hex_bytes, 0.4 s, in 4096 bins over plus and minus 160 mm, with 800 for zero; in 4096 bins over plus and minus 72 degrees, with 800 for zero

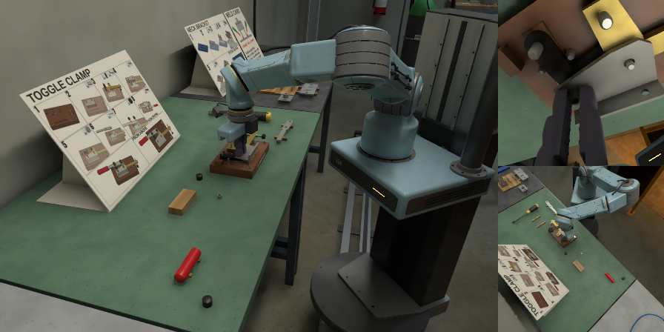R -17 457 907, 2 100 0, 54 -1 84, 9. Base. Camera 1363, 0 49 87, 100 -1 0

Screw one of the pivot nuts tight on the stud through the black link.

7F580580D800800800AA7800800800
